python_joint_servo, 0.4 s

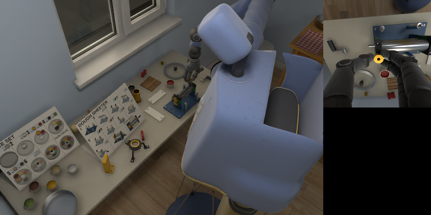R joints 63 98 -103 115 -51 -13 41, 344 -692 157, 0 0 -100, 48 88 0, 16, tips 0 -19 177, 15 18 178, -15 20 178. Torso joints 910. Base. Camera 46 692 1523, 23 -60 -77, -94 -35 0
arm.servo_j([1.093, 1.711, -1.806, 2.012, -0.886, -0.233, 0.717])
arm.gripper.move(0.016)
arm.move_thumb(0.000, -0.019, 0.177)
arm.move_index(0.015, 0.018, 0.178)
arm.move_middle(-0.015, 0.020, 0.178)
torso.move(0.910)
base.move(0.000, 0.000, 0.000)

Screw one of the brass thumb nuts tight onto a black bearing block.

arm.servo_j([1.119, 1.713, -1.834, 2.018, -0.883, -0.241, 1.488])
arm.gripper.move(0.001)
arm.move_thumb(0.000, -0.018, 0.176)
arm.move_middle(-0.015, 0.015, 0.176)
